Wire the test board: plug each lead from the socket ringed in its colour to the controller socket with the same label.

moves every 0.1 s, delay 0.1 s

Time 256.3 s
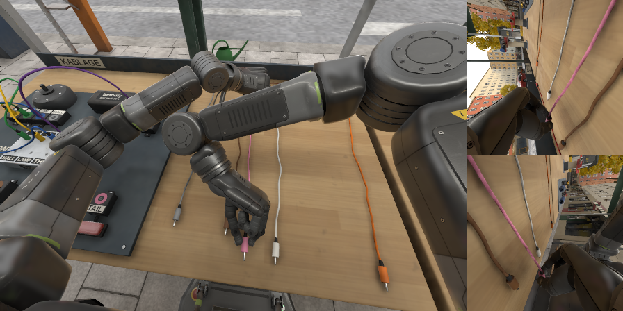C555 R505593269494570428599497489001t514536625i516559626m507544566r490542558l478541553e554533301 L518593379513569571401503515001t514465625i516442627m506455566r490458558l478459553e424574310

R509459501509502501500e511451481 L495459499491489503500e510468509
R514461503511500500500e512451477 L491461501488486502500
R519464503513498499500e510446469 L486462501486483501500t501487496i501512496m500500499l501499499
R523467503515496498500t501510497m500501499l500500499e510445462 L481468500484480500500t501488496i501511496
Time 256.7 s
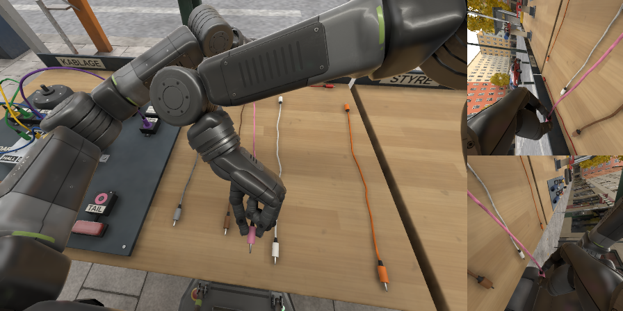C555 R508577270491578438599500486001t514536625i516559626m507544565r490542557l478541552e558513294 L516577380501578563400501500001t514465625i516443627m506455565r490457557l478459552e428562314

R526469505516495498500e510448456 L478468501484478498500
R527470507517494498500e514456457 L476469501484477496500
R528472508517493499500e519469464 L476472499484477495500
R528473511517491499500e524480472 L475473497485477494500
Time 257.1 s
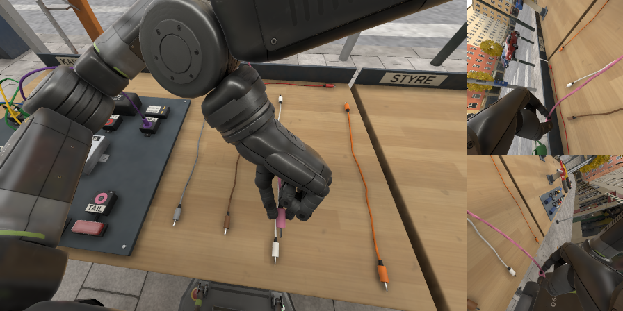C555 R518565273496590457600500492001t514536625i516559626m507545564r490542557l478541551e563491277 L506565379488590541405501470001t514465625i516442627m506455564r490457557l479458552e430551315

R528475514516489499500 L475475495485477493500
R529475518517488500500 L474475493486477492500
R529476519517487501500t502511497i501489497 L473475490487477491500
R528478521516486501500t502510497i501490497m500500499 L474477487488477489500
